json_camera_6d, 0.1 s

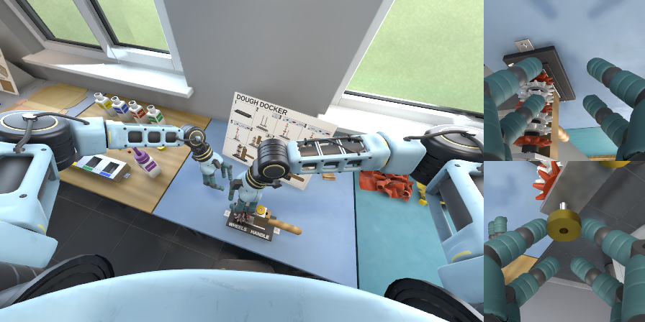R -14 125 525, -37 58 73, 19 81 -55, 23, tips 19 -20 131, 19 19 131, -19 13 129, -19 -12 129. L -75 78 654, 36 70 61, 56 -69 47, 35, tips 19 26 131, 19 -26 131, -19 -26 131, -19 25 131. Base. Camera 705, 0 -56 -83
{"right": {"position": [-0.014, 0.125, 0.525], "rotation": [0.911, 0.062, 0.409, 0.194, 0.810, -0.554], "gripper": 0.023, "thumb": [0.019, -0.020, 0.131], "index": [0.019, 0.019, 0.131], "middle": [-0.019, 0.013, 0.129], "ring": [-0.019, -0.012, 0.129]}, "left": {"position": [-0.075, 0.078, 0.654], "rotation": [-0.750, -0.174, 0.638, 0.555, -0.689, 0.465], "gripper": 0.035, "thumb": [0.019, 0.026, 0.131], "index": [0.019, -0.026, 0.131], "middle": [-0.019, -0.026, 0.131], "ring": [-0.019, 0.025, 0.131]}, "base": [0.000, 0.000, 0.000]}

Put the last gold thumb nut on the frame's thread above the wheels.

{"right": {"position": [-0.013, 0.129, 0.531], "rotation": [0.911, 0.062, 0.407, 0.193, 0.809, -0.554], "gripper": 0.007, "thumb": [0.019, -0.016, 0.130], "index": [0.019, 0.013, 0.129], "middle": [-0.019, 0.014, 0.129], "ring": [-0.019, -0.012, 0.129]}, "left": {"position": [-0.075, 0.079, 0.654], "rotation": [-0.751, -0.175, 0.637, 0.555, -0.689, 0.466], "gripper": 0.035, "thumb": [0.019, 0.026, 0.131], "index": [0.019, -0.026, 0.131], "middle": [-0.019, -0.026, 0.131], "ring": [-0.019, 0.025, 0.131]}, "base": [0.000, 0.000, 0.000]}
